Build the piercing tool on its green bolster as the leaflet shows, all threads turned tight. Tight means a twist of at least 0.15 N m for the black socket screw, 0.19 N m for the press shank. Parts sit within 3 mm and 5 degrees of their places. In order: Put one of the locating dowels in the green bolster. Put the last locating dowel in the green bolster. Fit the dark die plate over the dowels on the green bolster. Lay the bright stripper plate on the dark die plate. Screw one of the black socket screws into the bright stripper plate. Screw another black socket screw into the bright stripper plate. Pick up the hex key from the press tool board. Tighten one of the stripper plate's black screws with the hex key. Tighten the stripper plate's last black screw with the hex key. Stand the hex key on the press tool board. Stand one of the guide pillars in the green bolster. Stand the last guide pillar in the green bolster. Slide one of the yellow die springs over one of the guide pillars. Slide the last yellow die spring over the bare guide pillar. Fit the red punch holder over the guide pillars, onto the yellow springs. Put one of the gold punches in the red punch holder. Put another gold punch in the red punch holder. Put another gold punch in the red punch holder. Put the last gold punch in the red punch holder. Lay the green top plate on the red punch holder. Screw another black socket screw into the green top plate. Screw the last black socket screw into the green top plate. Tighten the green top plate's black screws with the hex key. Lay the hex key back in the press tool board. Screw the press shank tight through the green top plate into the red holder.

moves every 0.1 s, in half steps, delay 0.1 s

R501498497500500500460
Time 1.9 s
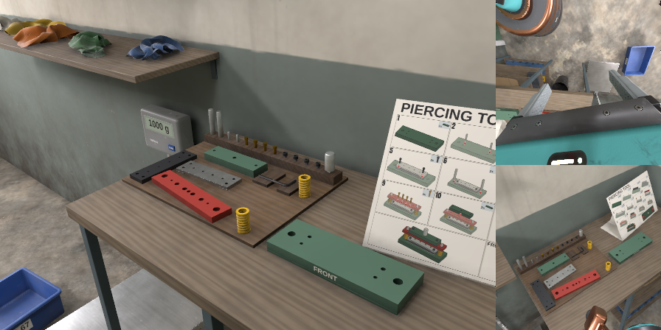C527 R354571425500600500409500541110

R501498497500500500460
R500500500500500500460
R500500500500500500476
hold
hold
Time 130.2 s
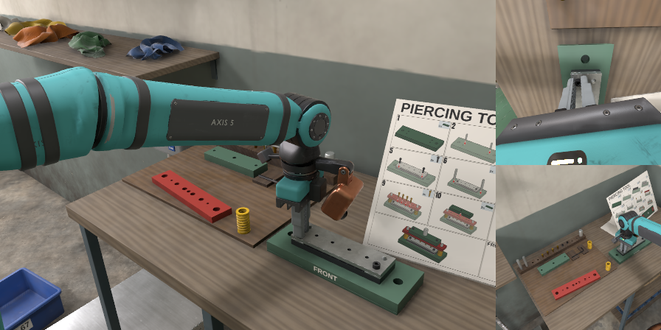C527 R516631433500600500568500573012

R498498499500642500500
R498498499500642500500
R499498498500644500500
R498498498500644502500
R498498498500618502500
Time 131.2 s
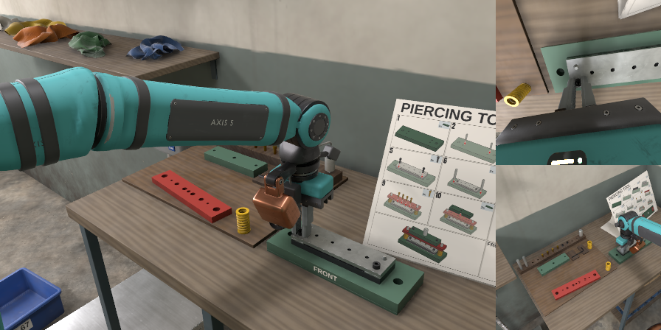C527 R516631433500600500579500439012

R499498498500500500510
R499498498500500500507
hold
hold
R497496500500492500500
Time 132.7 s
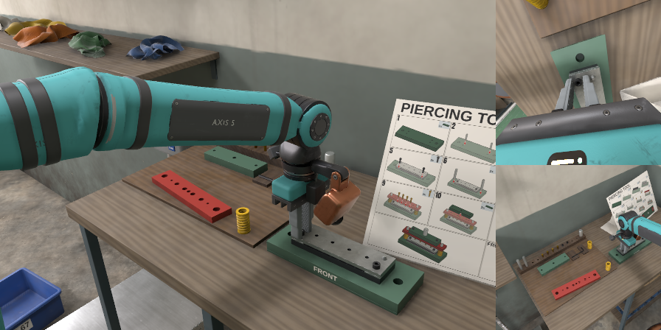C527 R516631433500600500556500583019

R499498498500358500500
R497498499500360500500
R498498498500360500500
R498496498500360500500
R498496500502360500500
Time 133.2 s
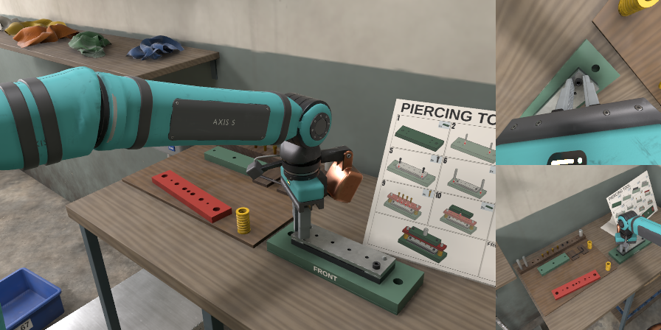C527 R516631433500600499459501591019

R498496499503360499500
R497498500501358498500
R497498500500358500500
R497498499500358500500
R497498499500360500500
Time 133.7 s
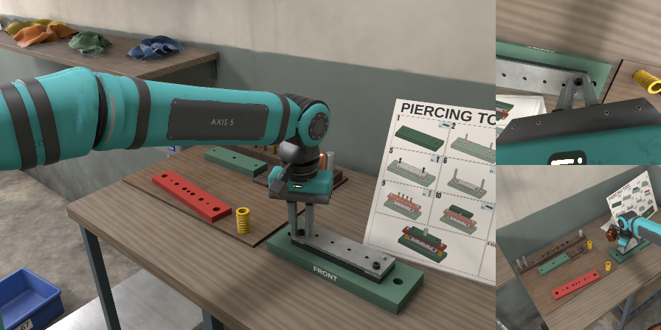C527 R516631433500600500401500512019

R498498498500360500500
R498496498500368500500
R498498499500404500500
hold
R498498499
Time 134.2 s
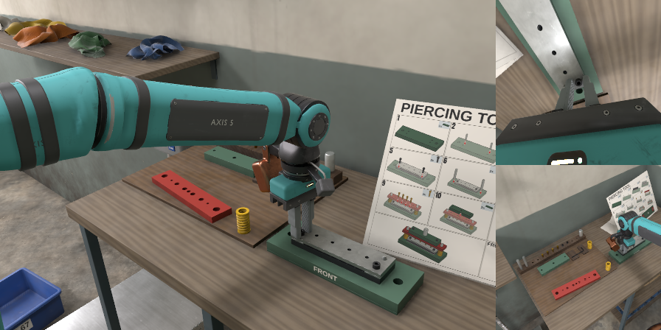C527 R516631433500600500423500436019

R498496499500496500481
hold
hold
hold
R498496499500508500500
R498496499500542500500
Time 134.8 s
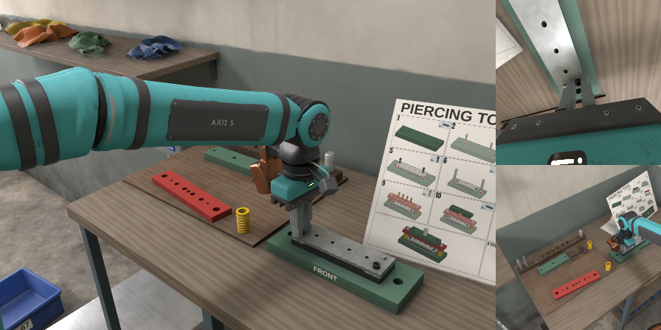C527 R516631433500600500424500435011

R498498499500582500500
R498498499500614500500
R498496499500626500500
R498496499500630500500
R498496500500630500500
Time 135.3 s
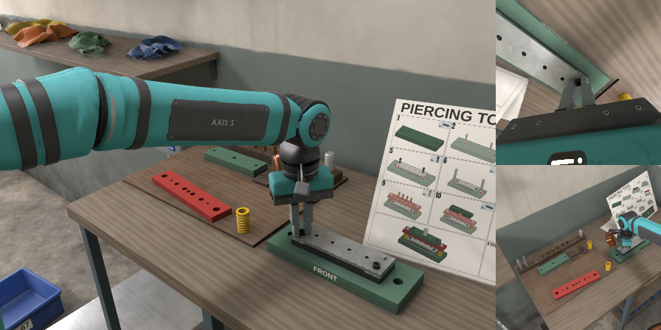C527 R516631433500600500400500504011

R498496500500630500500
R498496500500632498500
R500496500499632498500
R499496498499632498500
R499496499501630499500
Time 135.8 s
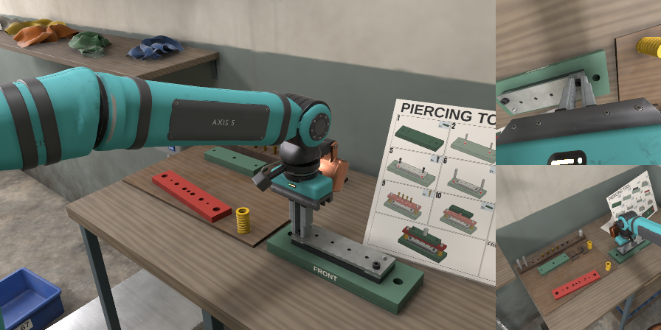C527 R516631433499600500445500584011

R498496499501624498500
R498496499501588498500
R498498500498548500500
R498498498498518500500
hold
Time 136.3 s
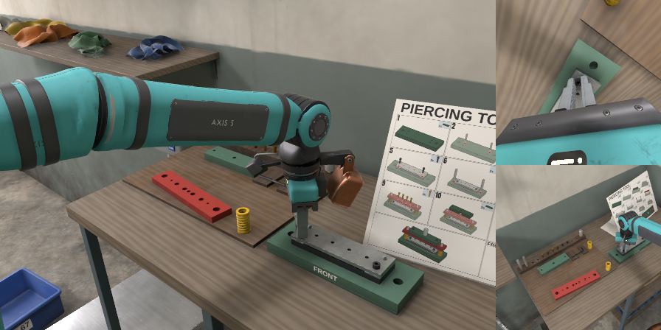C527 R516631433500600500500500600012

hold
hold
R498498498500500500510
R498498498500500500506
hold
R498496500
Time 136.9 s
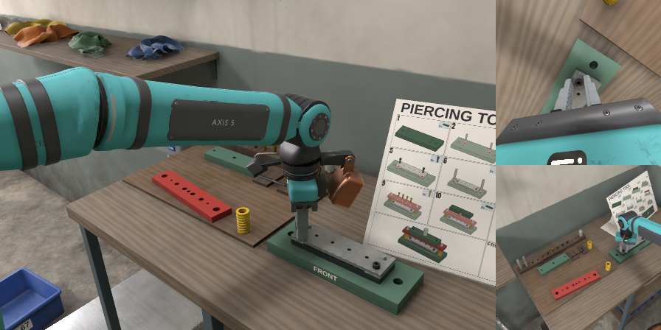C527 R516631433500600500500500600018

hold
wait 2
R498482500
R498466502500498498500
R498454514502484494500
R498452530502466490500
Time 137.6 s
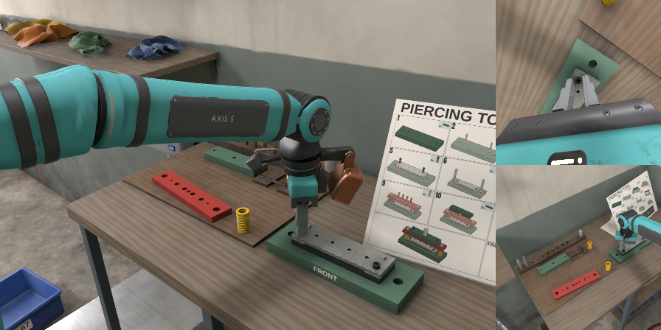C527 R516627433501600500498500600018

R497464550502446484500
R495478564503434480500
R497490572508426477500
R495496575510422478500
R494500577514422480500
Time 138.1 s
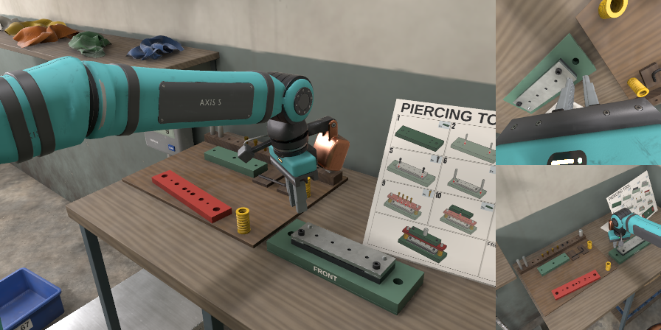C527 R516623446513599506454500589018

R493502578516422482500
R493502578520422482500
R490502579520422483500
R488502579522422485500
R489502580523422488500
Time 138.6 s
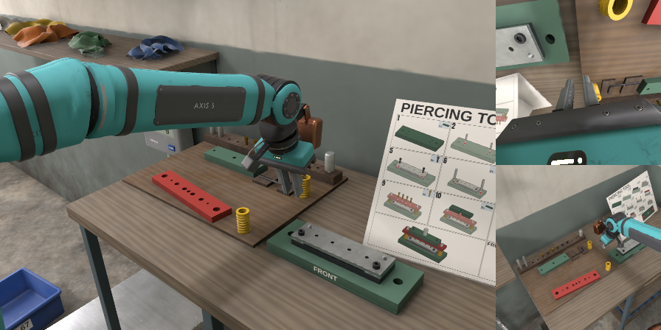C527 R515624463516595527413500549018

R487502579526422492500
R485502578526422495500
R485502577527422498500
R483500576526422499500
R483502575526420502500
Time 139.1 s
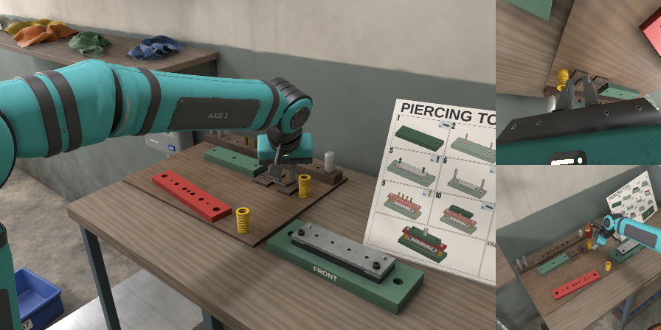C527 R512625479498588547400500495018

R480500575526420505500
R480504572525422510500
R480506569523424513500
R482508560521432513500
R484510550517440511500
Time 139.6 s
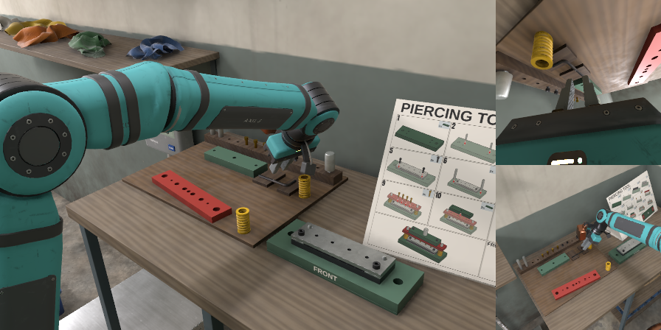C527 R508626494465579550418500443018

R488512535510456510500
R491514524506472508500
R492510512503484506500
R496504504
R497498500501498501500
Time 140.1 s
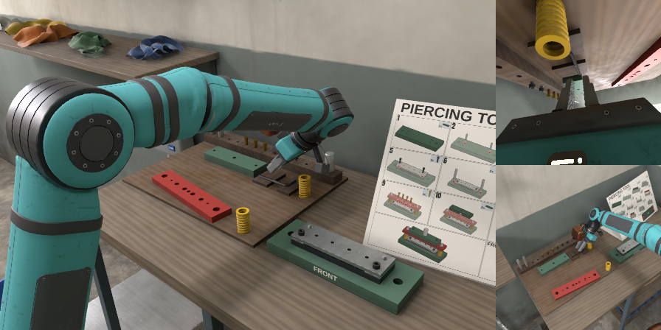C527 R506629499451575545432500427018

hold
R497498500
hold
hold
R499512499
R499526499
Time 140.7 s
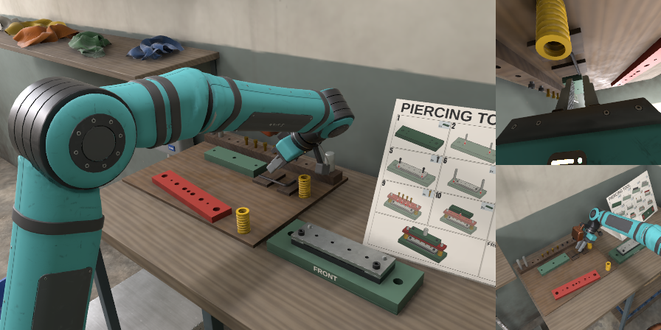C527 R506629499451574546432500427018

R499540499
R499546499
R497540497
R499530499
R499516499
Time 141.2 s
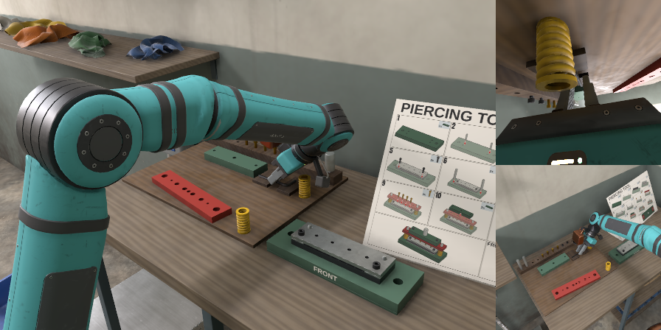C527 R507638499451574546432500427018

hold
hold
R496498498500500500482
hold
R497496500
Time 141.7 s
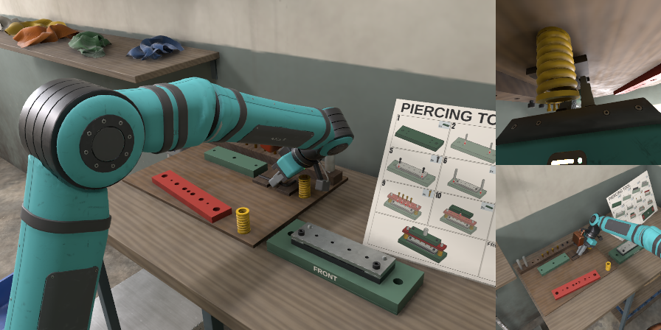C527 R507639499451574546432500427006

hold
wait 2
R499482499
R499466499499498496500
R504454502491488487500
R510452505481476474500
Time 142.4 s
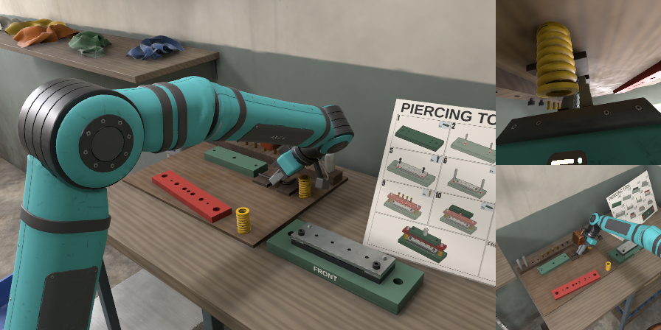C527 R507636499451575545432500426006

R518460508470464460500
R526468510465454448500
R530474510466450441500
R535478513468448435500
R535480515473448433500
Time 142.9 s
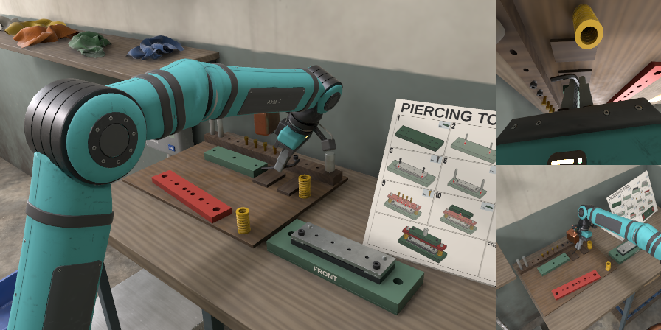C527 R512630501470594516456501410006

R537478519478448431500
R537476521484448429500
R539474523489448428500
R537472526495446428500
R537470528500446426500
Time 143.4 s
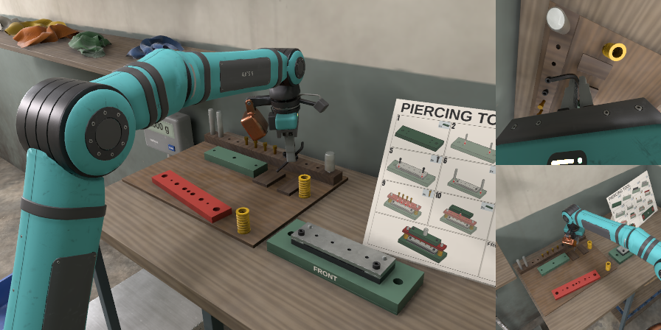C527 R520626505517599499493501400006

R537472531506446426500
R534472534511448428500
R528476532516452437500
R523480529517458446500
R515490521515468461500
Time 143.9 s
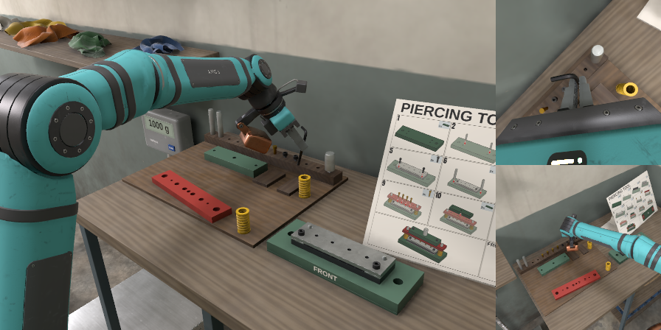C527 R528620512559579518529500404006

R508498515511476472500
R503502508
hold
hold
hold
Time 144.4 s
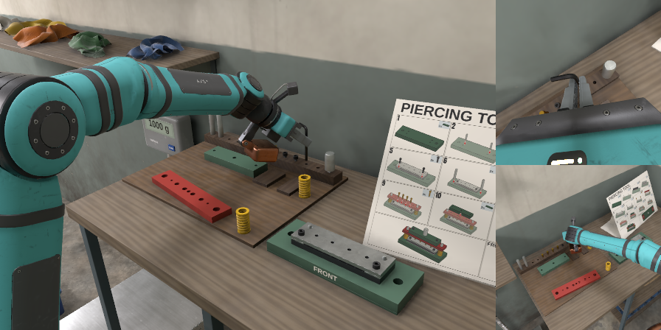C527 R529620515567567531542500409006

hold
hold
hold
R499498497
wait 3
R499504497501500498500
R498512499502500496500
R498516499
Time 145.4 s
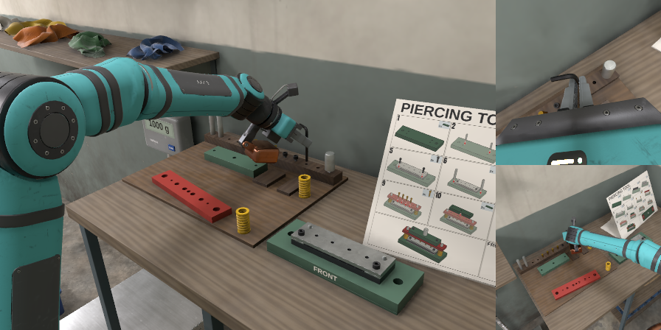C527 R530621515568567531542500409006

R498516499
hold
hold
hold
hold
R498510499
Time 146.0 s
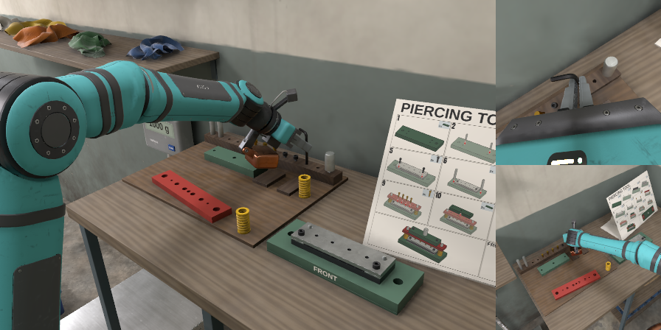C527 R529624515568566531542500409006

R498520499
R498526499
R499524497
R499514497
hold
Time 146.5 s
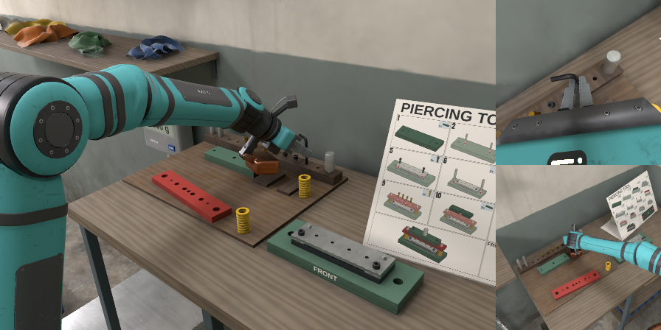C527 R529629515568566531542500409006

hold
R498498499500500500522
hold
hold
hold
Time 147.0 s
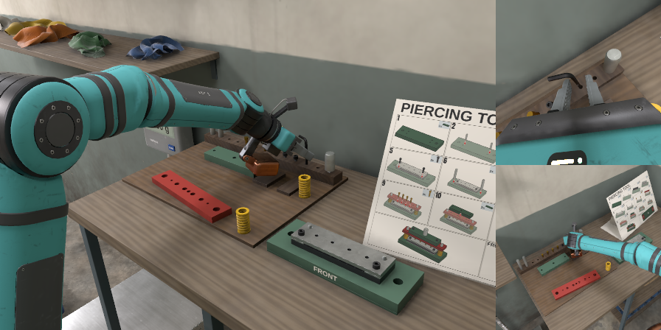C527 R529629515568566532542500409028

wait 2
R492490494
R483482490
R470470484
R464458483500502500500
R473438487497512505500
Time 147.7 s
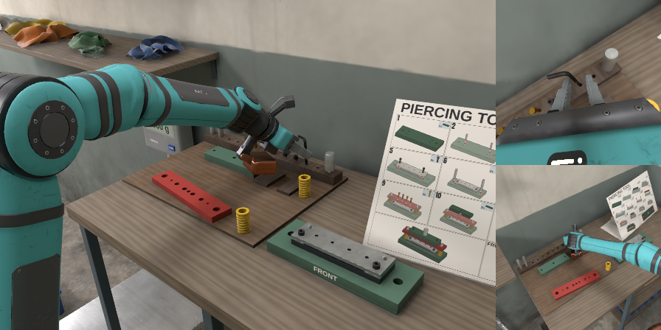C527 R526626513568566531542500409028

R488424492495526511500
R502430496493546521500
R505448498493560529500
R506468500495568534500
R506482499498572536497
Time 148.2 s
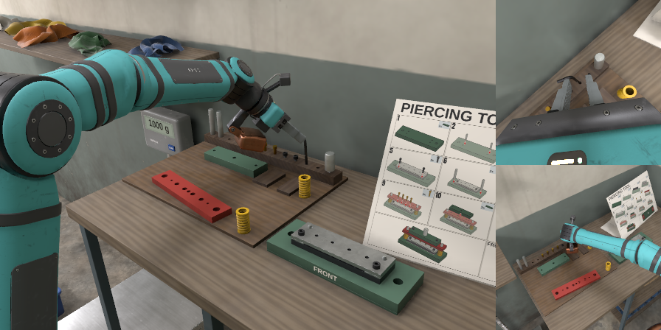C527 R525613512565575511516501401028

R504490500502574536500
R504494502504574538500
R503496506507574535500
R504496507511574534500
R502496508517574532500
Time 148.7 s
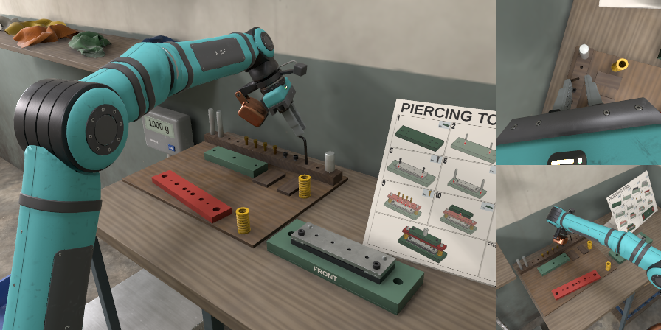C527 R526612513541590485464501407025

R502496510520574530497
R504496511521574529500
R503496515525570527500
R504498513523562522500
R502500513522554517500
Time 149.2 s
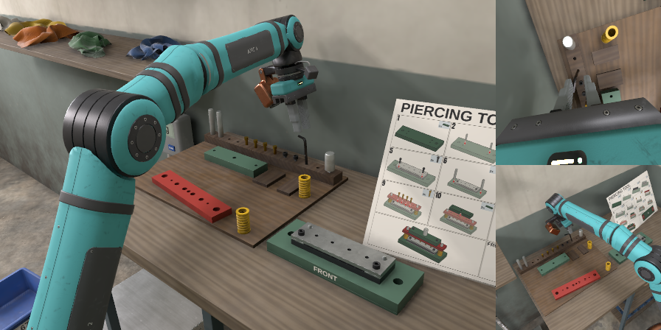C527 R527612516513598485422501437022

R501502508517540510500
R501504506512528507497
R498502504507514504497
R499500502
hold
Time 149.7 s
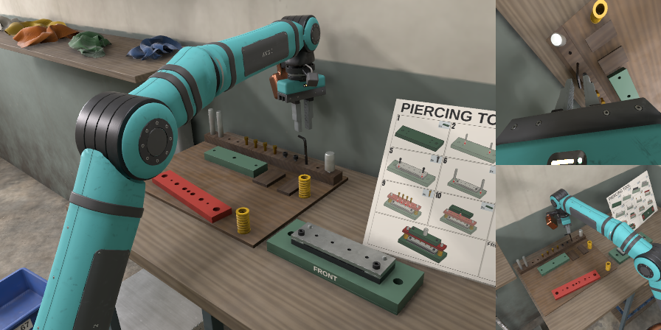C527 R527612517503600493409500458019

hold
hold
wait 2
R497508503495504497500
R496520505491506496500
R498540504
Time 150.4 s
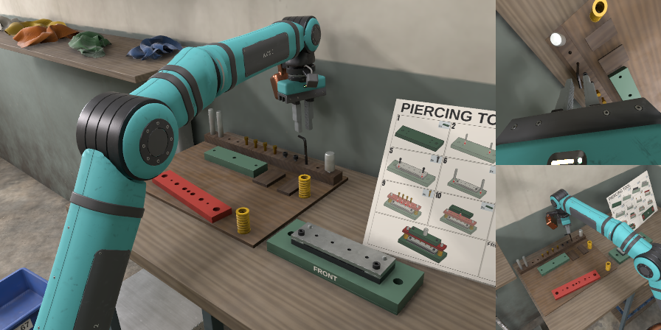C527 R527614518504600491409500460019

R501552498
R501560492
R501560492
R501550494
R500538496
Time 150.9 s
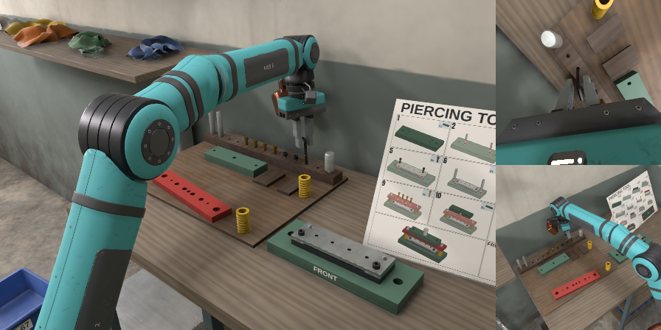C527 R528626517504599489408500460019

R498522495
hold
hold
R498496499500500500481
hold
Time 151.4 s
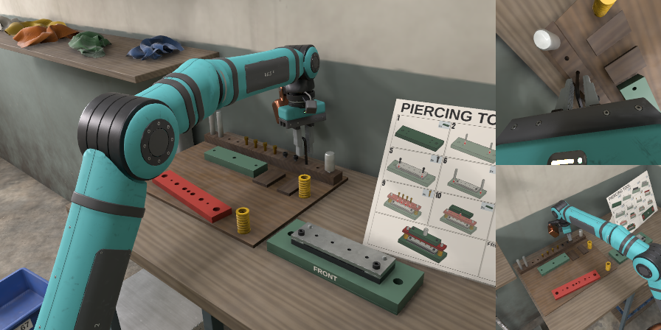C527 R528629517504599489408500460013

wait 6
R497496501
hold
hold
R497484501
R497470501
R498452499
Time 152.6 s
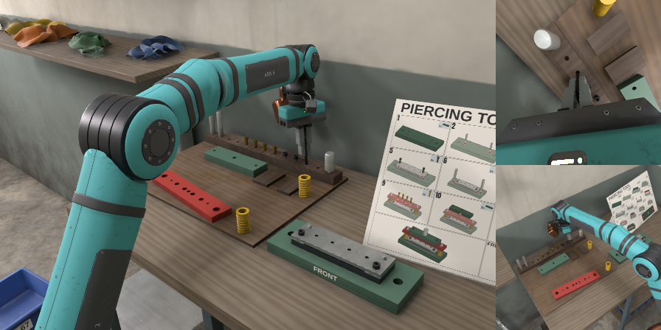C527 R528628517504599489408499461005

R499442493
R503438467
R508440436503500499500
R514450402
R517464379504500502500
